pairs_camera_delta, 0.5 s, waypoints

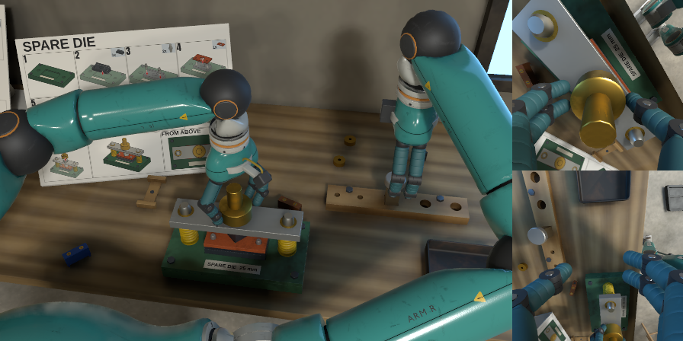R 224 4 866, 3 71 70, -18 69 -70, 55, tips 0 -37 145, 12 35 146, -12 35 146. L -35 60 953, 3 71 70, -77 47 -44, 59, tips 0 39 146, 12 -37 147, -12 -38 146. Base. Camera 844, -3 -71 -70

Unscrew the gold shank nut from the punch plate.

R: position x=+0 y=+0 z=+0 grip=+1 thumb thumb_x=+0 thumb_y=+0 thumb_z=+0 index index_x=+0 index_y=+0 index_z=+0 middle middle_x=+0 middle_y=+0 middle_z=+0 | L: position x=+0 y=+1 z=+0 rotation rx=-0.1 ry=-0.5 rz=-0.5 grip=-11 thumb thumb_x=+0 thumb_y=-5 thumb_z=+0 index index_x=+0 index_y=+6 index_z=+0 middle middle_x=+0 middle_y=+6 middle_z=+0 | base forward=+0 left=+0 turn_left=+0.0
